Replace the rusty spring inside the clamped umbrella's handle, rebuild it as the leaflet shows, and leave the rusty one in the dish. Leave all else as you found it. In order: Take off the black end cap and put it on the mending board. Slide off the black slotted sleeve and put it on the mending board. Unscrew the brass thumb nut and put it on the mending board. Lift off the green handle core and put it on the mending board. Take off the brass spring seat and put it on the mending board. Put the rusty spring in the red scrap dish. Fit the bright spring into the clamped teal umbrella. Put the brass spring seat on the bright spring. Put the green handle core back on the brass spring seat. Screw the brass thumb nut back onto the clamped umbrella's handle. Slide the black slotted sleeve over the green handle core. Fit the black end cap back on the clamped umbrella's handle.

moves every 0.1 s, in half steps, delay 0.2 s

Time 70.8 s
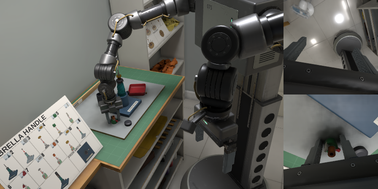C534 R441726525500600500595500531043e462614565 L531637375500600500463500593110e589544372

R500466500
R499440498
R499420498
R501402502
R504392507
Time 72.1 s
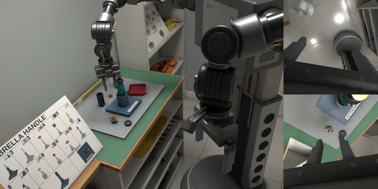C534 R445672535499600500595501531038e462575587 L531637375500600500463500593110e589544372

R524410560e532444569
R528430574
R529470576
R523518561
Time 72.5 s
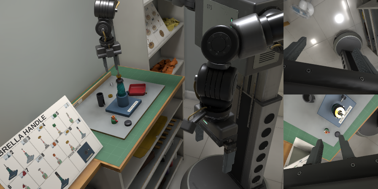C534 R449655545499600500595501531038e468564602 L531637375500600500463500593110e589544372

R513556536
R503570514
R498572501
R499570498
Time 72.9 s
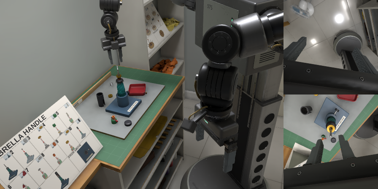C534 R453661556500600500595500531038e470570609 L531636375500600500463500593110e589544372

R502562499
R501552502e492526493
R501536502
hold
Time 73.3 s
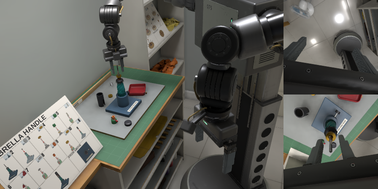C534 R452673555500600501595500531038e467577608 L531637375500600500463500593110e589544372

hold
hold
R500500500500500500483
R500500500
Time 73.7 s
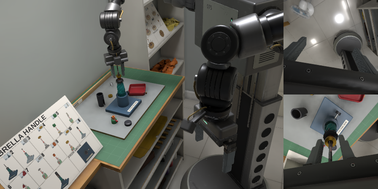C534 R453676556500600500595500531038e467578607 L530637375500600500463500593110e589544372

hold
hold
hold
R500500500500500500494
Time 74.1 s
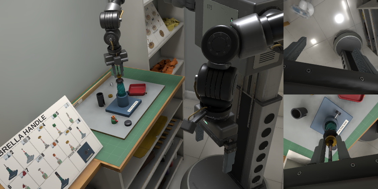C534 R452676556500600500595500531026e467578607 L530637375500600500463500593110e589544372

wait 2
R500480500
R500460500
R500444500
R503444501
